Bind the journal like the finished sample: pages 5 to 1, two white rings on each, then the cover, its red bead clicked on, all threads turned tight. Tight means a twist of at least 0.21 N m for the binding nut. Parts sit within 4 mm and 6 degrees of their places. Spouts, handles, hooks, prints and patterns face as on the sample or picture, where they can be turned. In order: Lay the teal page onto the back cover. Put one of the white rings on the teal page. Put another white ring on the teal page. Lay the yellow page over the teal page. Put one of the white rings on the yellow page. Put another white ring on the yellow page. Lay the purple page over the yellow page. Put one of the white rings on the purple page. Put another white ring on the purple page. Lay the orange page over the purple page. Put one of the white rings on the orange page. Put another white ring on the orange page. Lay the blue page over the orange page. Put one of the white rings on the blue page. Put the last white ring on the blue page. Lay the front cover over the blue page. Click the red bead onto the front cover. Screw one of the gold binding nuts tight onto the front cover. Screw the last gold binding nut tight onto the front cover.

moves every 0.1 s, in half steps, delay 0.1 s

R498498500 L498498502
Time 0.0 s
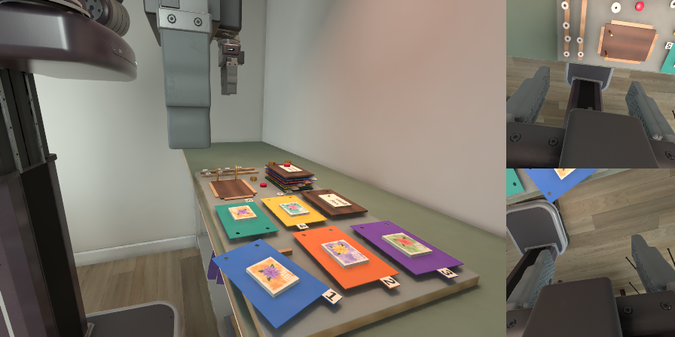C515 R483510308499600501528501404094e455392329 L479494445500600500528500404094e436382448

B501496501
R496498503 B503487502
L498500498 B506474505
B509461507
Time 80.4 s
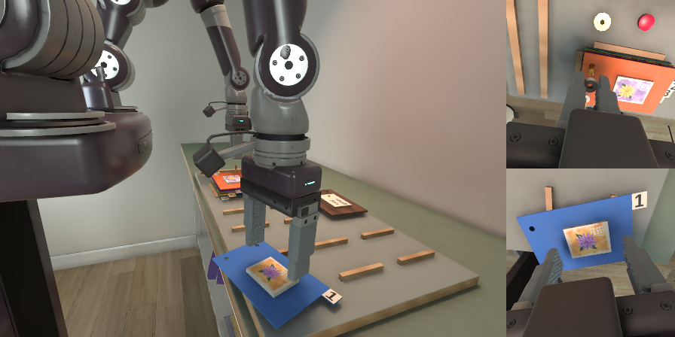C515 R506552321500600500561500421075e486428320 L486543434500600500534500406016e454425423

R498532502 L498522498
R498520502 L498516498
L498520498
R498500500500500498480 L498528500
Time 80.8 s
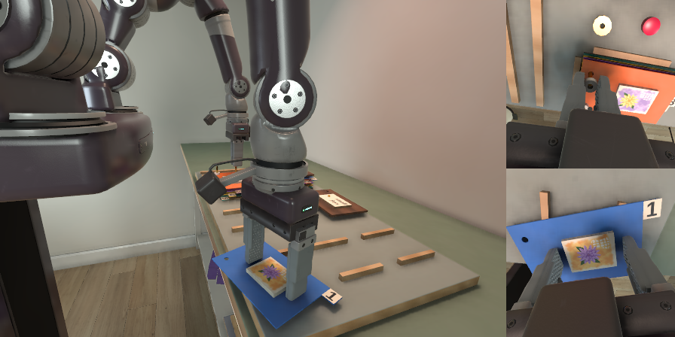C515 R506559322500600500562500421075e490434321 L486548434500600500534500406016e458428424

L498526500
L498520500
hold
L498502500
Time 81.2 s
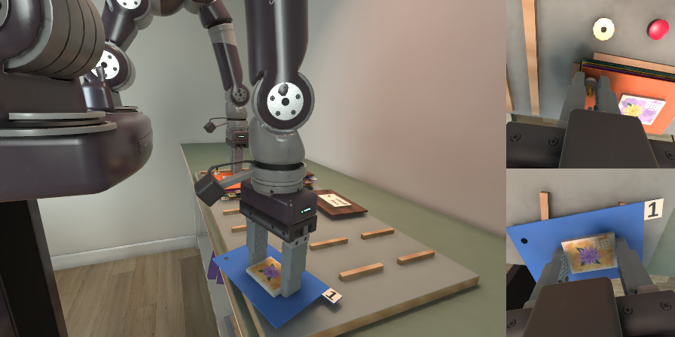C515 R506560322500600500562500421058e490434321 L486553434500600500534500406016e461432425

hold
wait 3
L498498500500500500512
hold
hold
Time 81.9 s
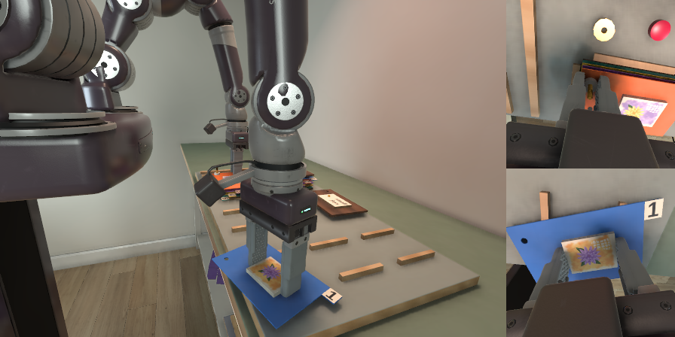C515 R506560322500600500562500421058e490434321 L486554434500600500534500406028e461433425

hold
R498490500 L498490498
R498472500 L498474498
R496450504 L500456504500500500503
R495430513 L507438513
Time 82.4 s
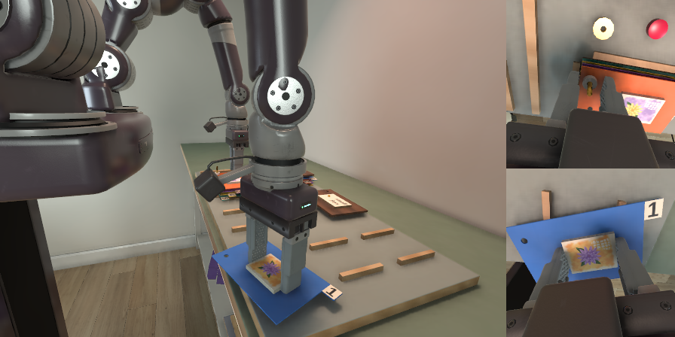C515 R506557322500600500562500421058e489432321 L486552434500600500534500406028e460431425

R489430533500504502500 L521442530
R484450560500508502500 L540466554502500498500
R480474584500510502500 L554492575
R478492601500510500500 L561504584502500498500
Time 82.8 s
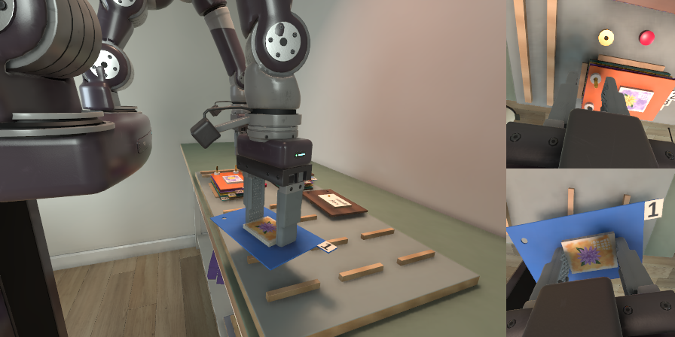C515 R504544329500600500559500419058e479422325 L491541440501600501534500406031e456426426

R475500609502510500500 L565506586
R471504611502512502500 L563504584504500496500
R471504611502512502500 L561504584
R471502611504512502500 L563504586504500496500
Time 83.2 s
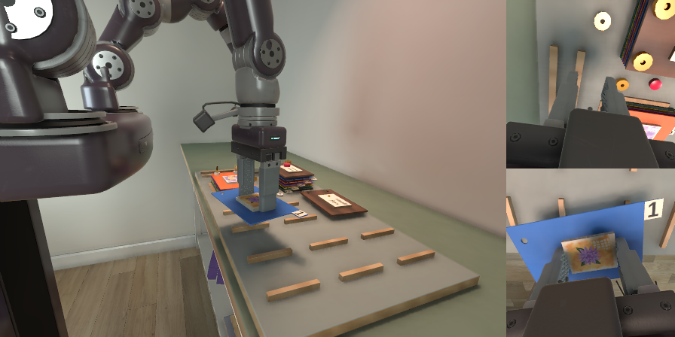C515 R500543348501600499554499416058e475422338 L503542456501600501534500406031e462434435

R471502611504512502500 L563506584
R471504611504512502500 L563508582504500496500
R471504610502510502500 L551522569502500498500
R473502611502510500500 L535544549500500502500
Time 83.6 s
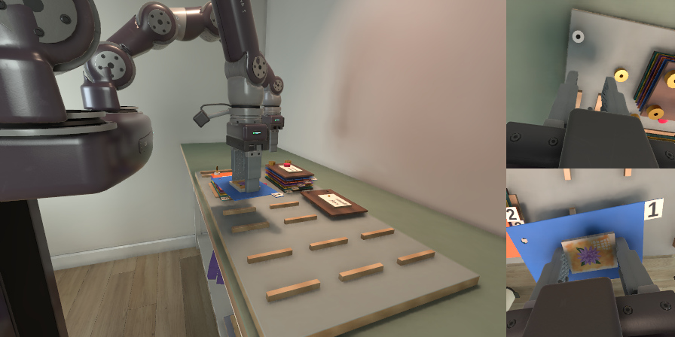C515 R494544375500600499545499411058e472425351 L518543477504600502534501406031e468446445

R473502609502512500500 L519552526498500504500
R473502607504512502500 L507546509498500504500
R475502591504510502500 L500532500498500502500
R482502564
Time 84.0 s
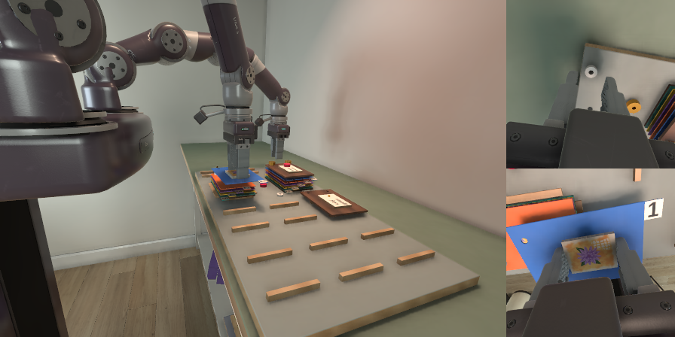C515 R489545398500600499538499407058e468430364 L523553484500600500534500406031e473462450

R490500537502504500500
R493500515 L500498496
hold
hold
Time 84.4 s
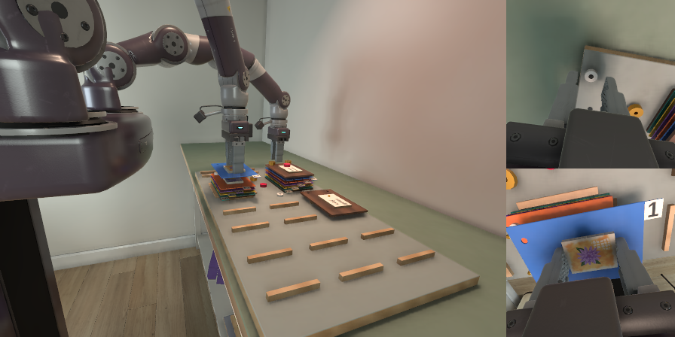C515 R486545408500600500535500406058e467433369 L523555484500600500534500406031e473463450

R500498498
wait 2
R500498496 L498496496
hold
L500496496
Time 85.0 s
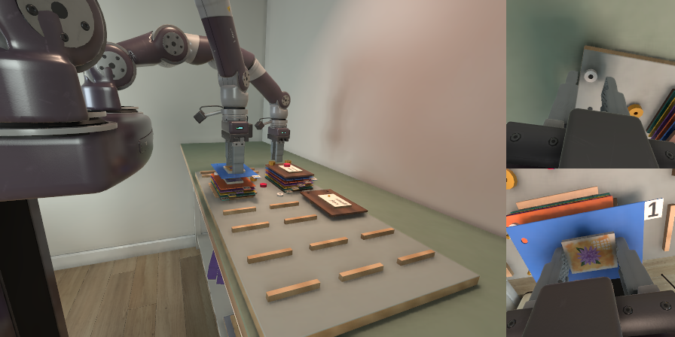C515 R486546408500600500535500406058e467433369 L523555484500600500534500406031e473463450

R500498498
hold
R498498500 L498500498
R495498511 L498506498
R492500523 L498514496
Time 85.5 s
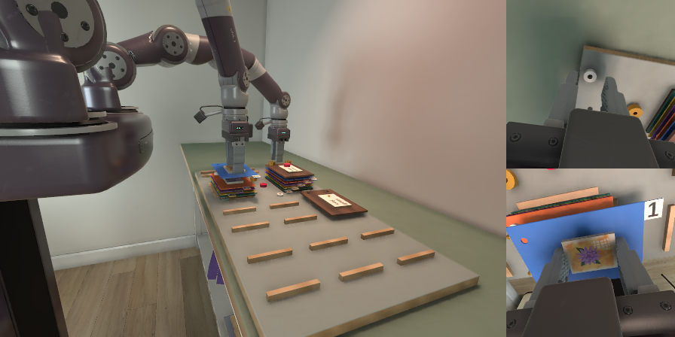C515 R486546408500600500535500406058e467433369 L523555484500600500534500406031e473463450

R491502527 L498522496
R492506523 L496524496
R495508515 L498518496
R496512504 L498512496
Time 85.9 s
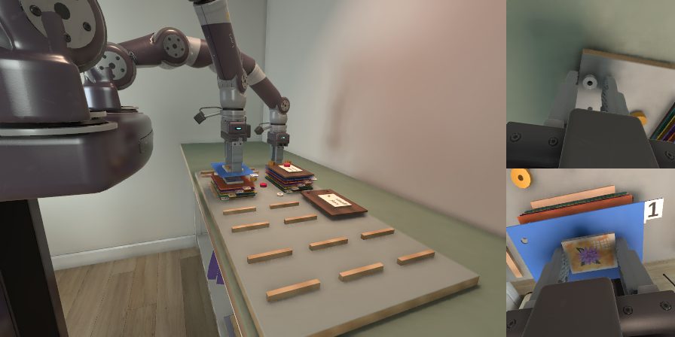C515 R485547414500600499535499406058e466436372 L523560484500600500534500406031e474466450

R498518498
R500520496 L500500498500500500483
R500520498
R500518498
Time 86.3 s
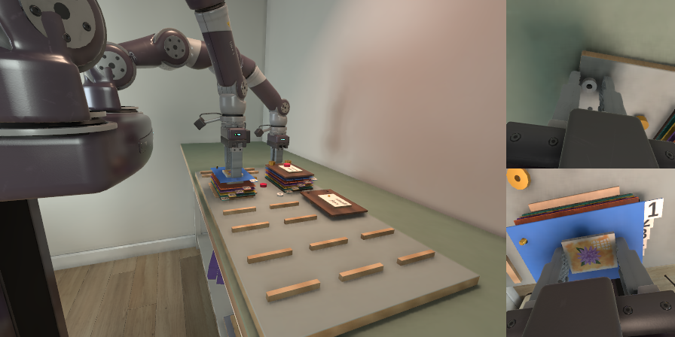C515 R485551414500600500535500406058e466439374 L523561484500600500534500406016e474468450

R498510498
hold
hold
hold
hold
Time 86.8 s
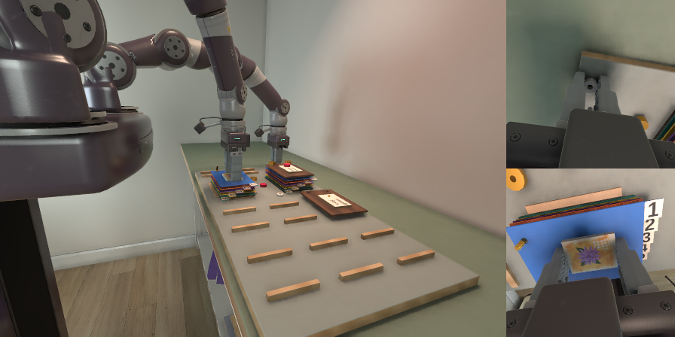C515 R485553414500600500535500406058e467440375 L523561484500600500534500406016e474468450

hold
R500500498500500500513
hold
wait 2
R500490496 L498488498
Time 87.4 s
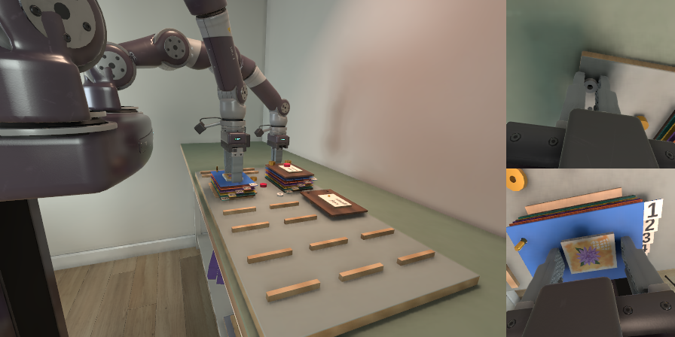C515 R485553414500600500535500406071e467441375 L523561484500600500534500406016e474468450

R504476496 L498474498502500498500
R517464490500500500519 L500450498504500496500
R536460482 L500422498505500493500
R559468472500502500500 L493412491
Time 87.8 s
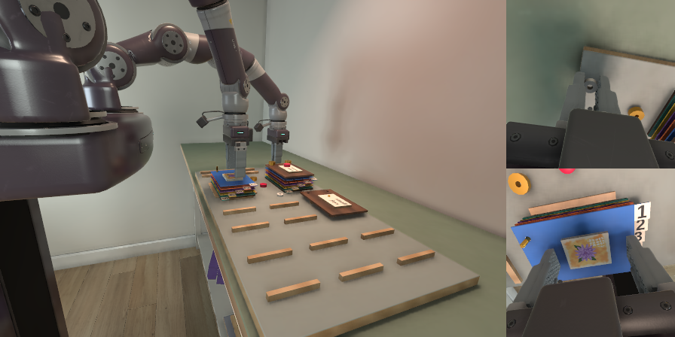C515 R488548413500600500535500406090e467438373 L523554484503600501534500406016e473463450

R581482464 L480422478504500496500
R596496460500502500500 L464446459
R600502458 L446472439
R602504457500502498500 L432490424498500504500
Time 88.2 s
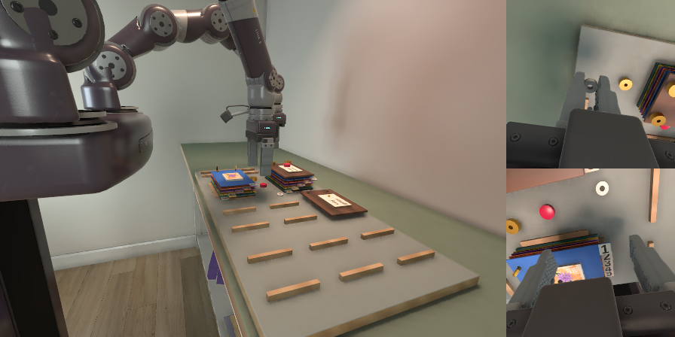C515 R505545406499600500533500406090e476437367 L518540478506600504534502406016e467446445

R604506455 L425496419496500504500
R604508455500504498500 L423496419
R604508457 L423498419496500504500
R602506457 L425498419
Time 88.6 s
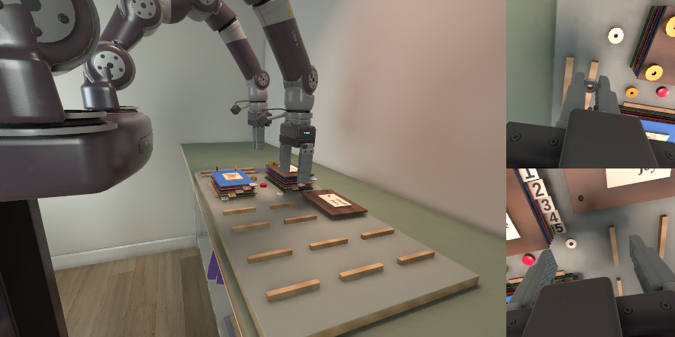C515 R528547397499600500531500405090e488442363 L502539461505600503534501406016e460433437

R602506457500502498500 L425498419496500504500
R587504463 L425498419
R562504474 L426498421498500504500
R535502484 L424498423496500504500
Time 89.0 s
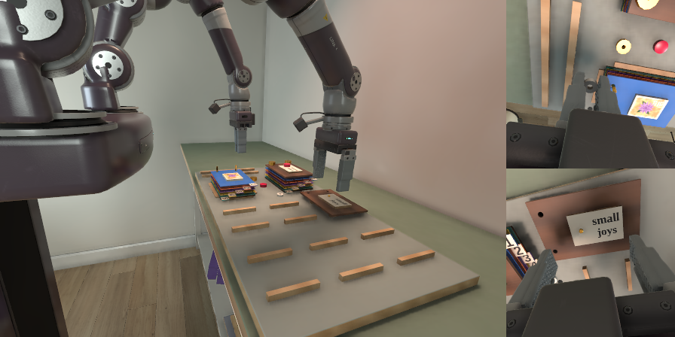C515 R547548389499600500530501405090e500450358 L487539445503600502534501406016e452425428

R513500493500502496500 L426498423496500504500
L439500436
L460504458
L477506476
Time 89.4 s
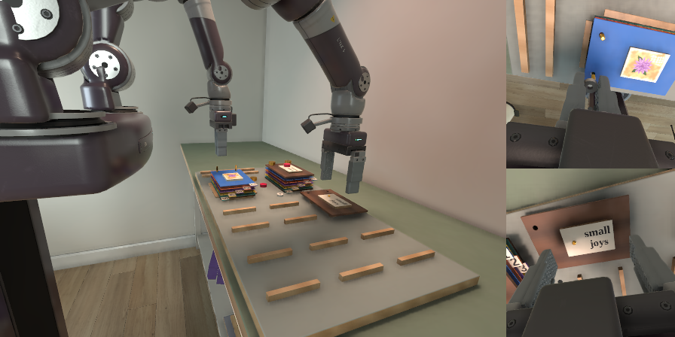C515 R550548388500600500530500404090e502452357 L473540431501600501534501406016e445420420

L493502491498500502500
L498500496
hold
hold
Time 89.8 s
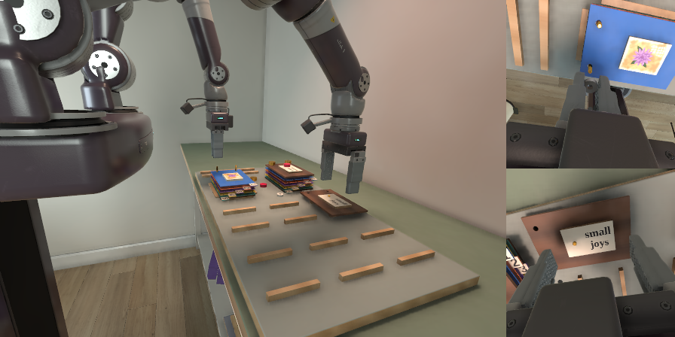C515 R551548388500600500530500404090e502452357 L472540429500600500534500406016e445419419

hold
L500514500
L500530500
L500532500
L500526500
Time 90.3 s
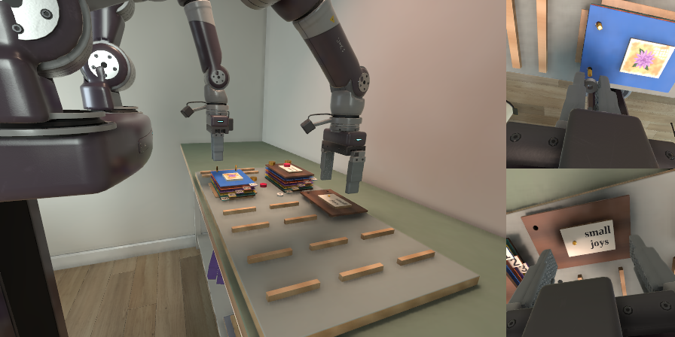C515 R550548388500600500530500404090e502452357 L472544429500600500534500406016e448422420

L498522498
L498520498
L498520500
L500520500
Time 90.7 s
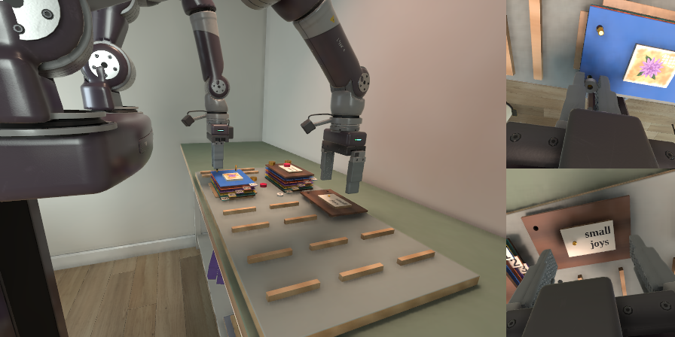C515 R550548388500600500530500404090e502452357 L472549429500600500534500406016e452426422

L498512498
hold
L498498498
hold
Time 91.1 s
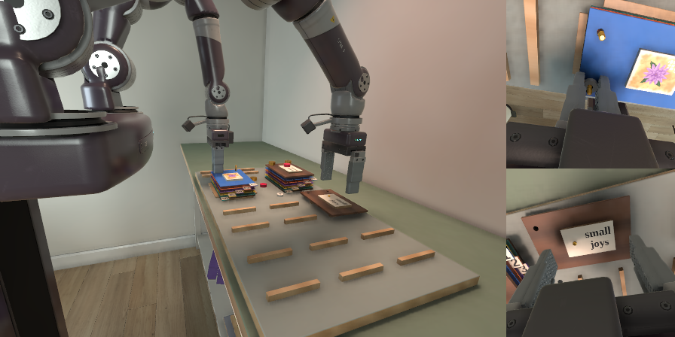C515 R551548388500600500530500404090e502452357 L472552429500600500534500406016e454428422

L498498498500500500513
hold
hold
L500498500
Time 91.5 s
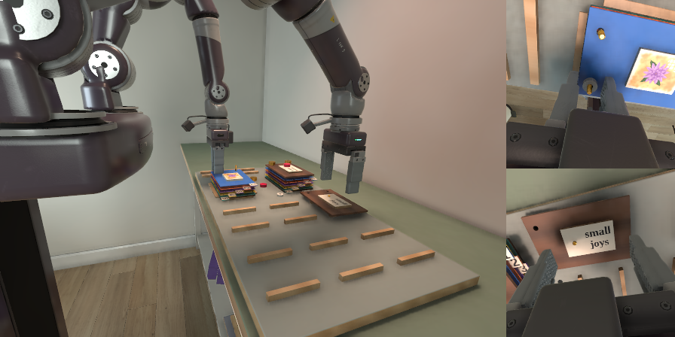C515 R550548388500600500530500404090e502452357 L472552429500600500534500406029e454428422

L500496500
L498484500
L500468498
L509452493500500500503
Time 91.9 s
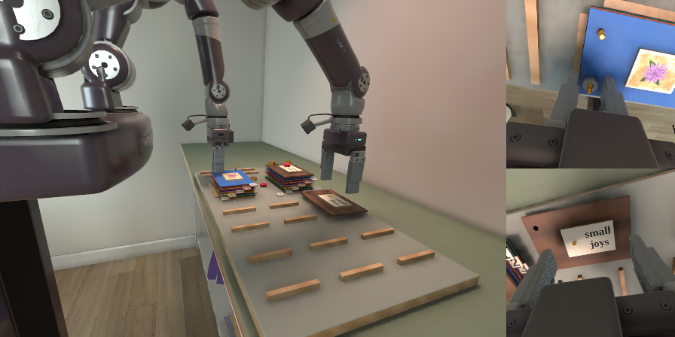C515 R551548388500600500530500404090e502452357 L472551429500600500534500406029e453427422

L523446486
L548462473500496500500
L573486462500494500500
L586500457500492500500
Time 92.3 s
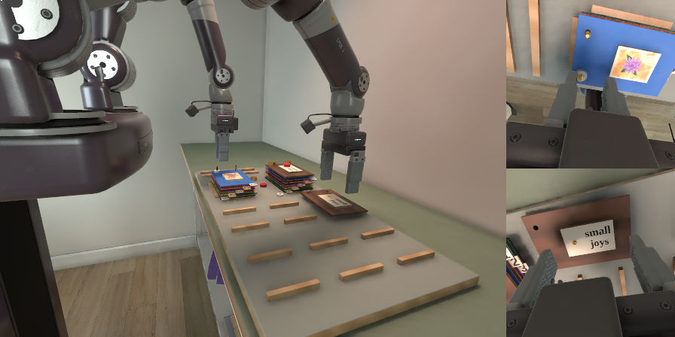C515 R550548388500600500530500404090e502452357 L476542427500600500535500406032e449421418

L590504455500492500500
L590506453498492498500
L589506451498494498500
L590506453500494498500
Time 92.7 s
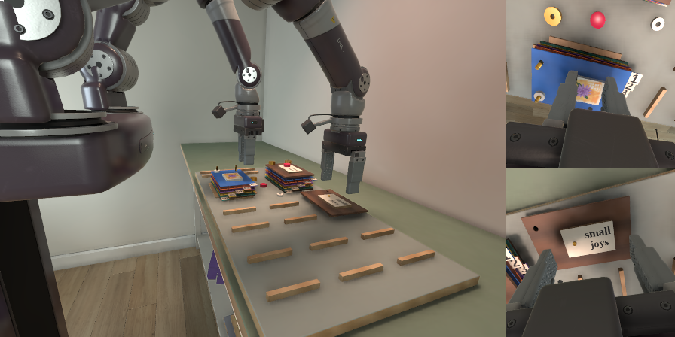C515 R551548388500600500530500404090e502452357 L494542418499600501540501408032e459427412

L588508455500492498500
L571516463
L551524473500496498500
L530534483
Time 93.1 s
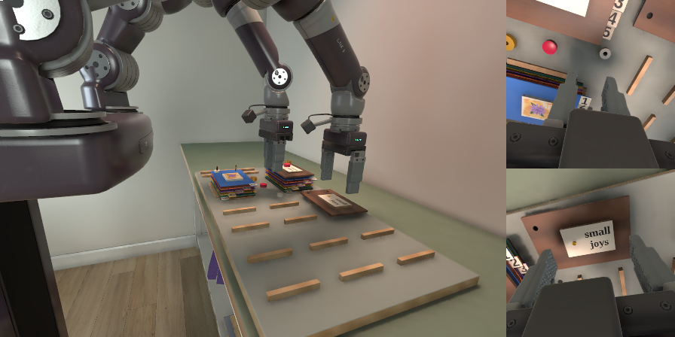C515 R551548388500600500530500404090e502452357 L514544408499600500545501411032e469435407

L515540490
L504540496
L500532500
L498518500
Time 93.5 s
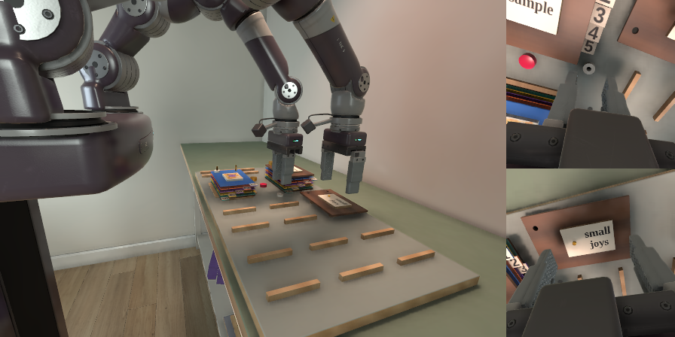C515 R550548388500600500530500404090e502452357 L519552405500600501546501411032e474442406

hold
hold
hold
hold
hold
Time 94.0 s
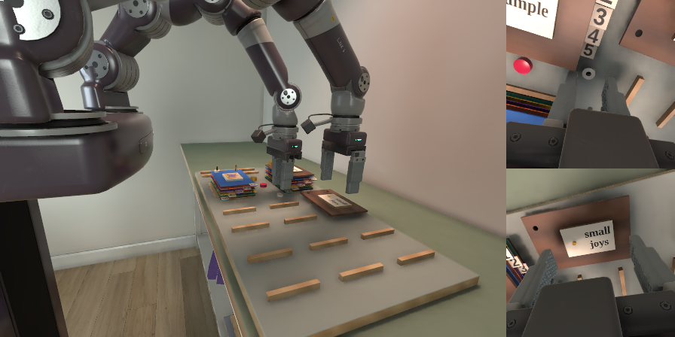C515 R550548388500600500530500404090e502452357 L519554405500600500546500411032e475444406

L498498502
hold
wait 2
L498508500
L498518500
